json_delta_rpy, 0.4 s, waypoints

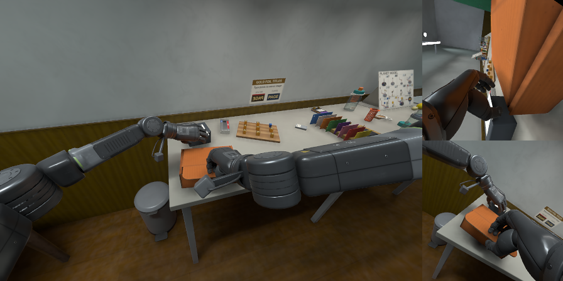R 467 -11 125, 25 21 -94, 91 29 31, 17, tips 15 31 124, 21 63 125, 4 64 125, -12 63 122, -28 65 109. L 704 60 80, 64 -20 -75, 6 98 -20, 50, tips 15 -14 124, 21 -79 126, 4 -79 125, -12 -80 122, -28 -81 110. Base. Camera 182 -1 446, 82 -1 -57, -1 -100 0

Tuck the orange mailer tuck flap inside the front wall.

{"right": {"position": {"x": -2.7, "y": -0.3, "z": -17.6}, "rotation": {"roll": -0.4, "pitch": -0.4, "yaw": 0.1}, "thumb": {"thumb_x": -0.1, "thumb_y": -0.2, "thumb_z": 0.0}, "index": {"index_x": -0.7, "index_y": -0.5, "index_z": 0.0}, "middle": {"middle_x": -0.2, "middle_y": -1.3, "middle_z": -0.1}, "ring": {"ring_x": 0.0, "ring_y": 0.2, "ring_z": 0.1}, "little": {"little_x": 0.0, "little_y": 0.1, "little_z": 0.0}}, "left": {"position": {"x": -15.2, "y": -19.1, "z": -12.6}, "rotation": {"roll": 0.2, "pitch": -0.3, "yaw": -0.1}, "thumb": {"thumb_x": -0.1, "thumb_y": -0.1, "thumb_z": 0.0}, "index": {"index_x": 0.4, "index_y": -0.8, "index_z": -0.9}, "ring": {"ring_x": 0.2, "ring_y": 0.3, "ring_z": 0.2}}}
